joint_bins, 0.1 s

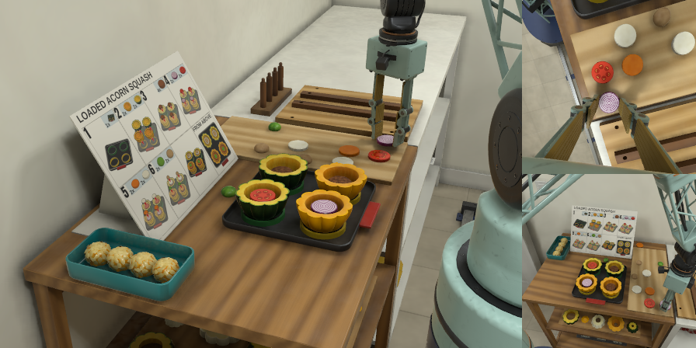R joints 92 51 100 0 30 -134, 7 -801 49, 0 0 -100, 67 -75 0, 51. Torso joints 228. Base. Camera 424 618 713, -6 -88 -48, -100 7 0

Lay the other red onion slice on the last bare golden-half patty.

126 124 133 128 127 130 71 128 128 128 128
